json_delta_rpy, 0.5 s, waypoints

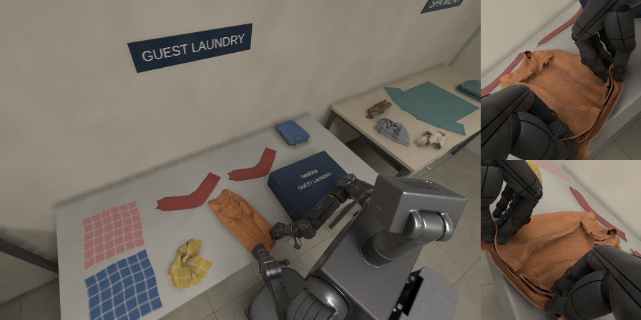R 317 -56 15, 4 16 -99, 94 34 9, 1, tips 14 31 105, 18 44 106, 7 46 104, -11 39 102, -23 40 92. L 310 47 16, 4 -16 -99, -94 34 -9, 0, tips 13 -28 105, 18 -40 105, 4 -41 105, -11 -39 103, -23 -40 92. Base. Camera 181 386 1116, 43 -47 -77, -69 -72 5

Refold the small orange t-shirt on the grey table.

{"right": {"position": {"x": -7.4, "y": -0.4, "z": 12.3}, "rotation": {"roll": -1.3, "pitch": 6.9, "yaw": 1.4}, "grip": 0.00, "thumb": {"thumb_x": 6.3, "thumb_y": 45.5, "thumb_z": -32.7}, "index": {"index_x": -3.1, "index_y": -28.0, "index_z": -16.1}, "middle": {"middle_x": -2.3, "middle_y": -11.7, "middle_z": -6.8}, "ring": {"ring_x": 0.2, "ring_y": 0.0, "ring_z": -0.4}, "little": {"little_x": 0.0, "little_y": -0.1, "little_z": 0.0}}, "left": {"position": {"x": -7.9, "y": 0.8, "z": 11.8}, "rotation": {"roll": 1.1, "pitch": 6.4, "yaw": -0.8}, "thumb": {"thumb_x": 7.0, "thumb_y": -45.3, "thumb_z": -30.9}, "index": {"index_x": -3.7, "index_y": 25.1, "index_z": -16.0}, "middle": {"middle_x": 0.5, "middle_y": 11.8, "middle_z": -6.7}, "ring": {"ring_x": 0.1, "ring_y": 0.4, "ring_z": -0.1}, "little": {"little_x": 0.1, "little_y": 0.0, "little_z": 0.0}}, "base": {"forward": -0.1, "left": -0.1, "turn_left": 0.0}}
